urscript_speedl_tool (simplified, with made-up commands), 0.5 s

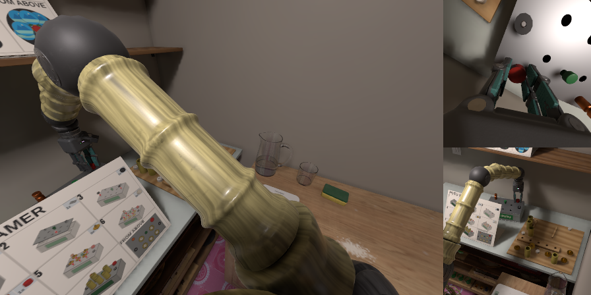R -572 452 534, -1 100 -1, -13 -1 -99, 31. Base. Camera 570, 0 56 83, 100 0 0

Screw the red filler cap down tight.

speedl(in_tool([0.001, -0.002, -0.005, 0.00, 0.00, -0.02]), a=5)
rq_move(159)
set_base([0.000, 0.000, 0.000])
